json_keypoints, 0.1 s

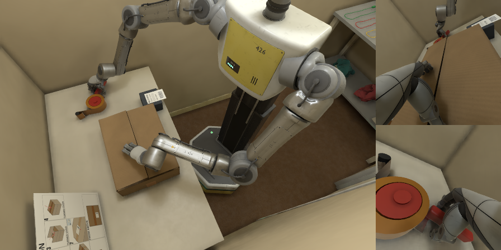R 499 -719 796, 0 0 -100, 59 -81 0, 48, tips 13 19 134, 25 82 135, 6 83 135, -11 84 131. L 567 -131 893, 1 -1 -100, -23 97 -1, 104, tips 6 40 114, 25 -142 111, 6 -143 112, -12 -143 108. Base. Camera 669 271 1886, -34 -35 -87, -74 67 2
{"right": {"points": [499.3, -719.3, 915.9, 479.5, -691.6, 795.9, 519.2, -746.5, 795.8], "thumb": [13.4, 18.8, 133.7], "index": [24.9, 82.4, 135.5], "middle": [6.4, 83.1, 135.3], "ring": [-11.2, 83.6, 131.2]}, "left": {"points": [566.1, -130.6, 1012.7, 552.6, -71.2, 892.2, 580.9, -191.7, 893.2], "thumb": [5.7, 39.5, 114.4], "index": [25.0, -142.5, 111.4], "middle": [6.4, -143.0, 111.8], "ring": [-11.7, -143.1, 108.1]}, "base": [0.0, 0.0, 0.000]}

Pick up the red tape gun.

{"right": {"points": [499.5, -719.6, 915.1, 482.3, -695.7, 795.2, 516.4, -742.9, 795.0], "thumb": [16.4, 35.8, 134.7], "index": [24.8, 83.3, 135.5], "middle": [7.2, 84.1, 135.3], "ring": [-11.1, 73.7, 132.2]}, "left": {"points": [566.7, -130.8, 1009.4, 553.0, -71.1, 889.1, 581.0, -191.5, 889.7], "thumb": [5.7, 39.3, 113.8], "index": [24.9, -142.5, 112.2], "middle": [7.3, -141.2, 113.4], "ring": [-11.7, -142.6, 108.6]}, "base": [0.0, -0.1, 0.000]}
